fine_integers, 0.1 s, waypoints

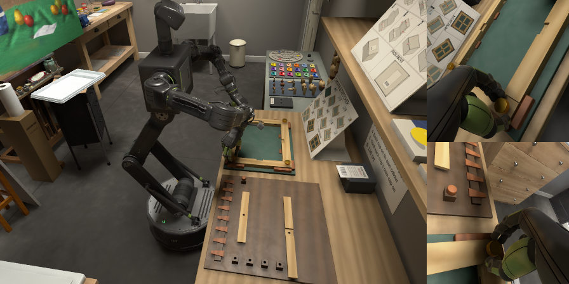R 357 -182 56, 0 -1 -100, -55 -84 1, 30, tips 15 25 124, 23 69 125, 6 70 125, -10 40 66, -21 39 59. L 346 178 56, 0 0 -100, -87 50 0, 30, tips 15 -25 124, 24 -70 126, 6 -70 126, -10 -40 66, -22 -39 59. Base. Camera 470 -1186 926, -16 77 -61, 98 18 -3
35741,-18215,5579,30006,-8971,-4,2959,1481,2505,12389,2319,6932,12548,603,6995,12517,-960,4023,6584,-2090,3919,5927,34623,17758,5603,-15702,27190,72,3008,1529,-2476,12449,2356,-6997,12586,624,-6972,12551,-985,-4020,6569,-2152,-3891,5922,0,0,0

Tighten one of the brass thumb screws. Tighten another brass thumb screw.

35778,-18256,5485,30065,-9103,-43,3247,1487,2198,12465,2321,6985,12561,600,7052,12539,-964,4028,6611,-2127,3966,5911,34581,17684,5707,-15763,27130,-12,3176,1533,-2343,12469,2369,-7036,12596,622,-7015,12567,-998,-4034,6598,-2102,-3879,5878,-4,-21,-3
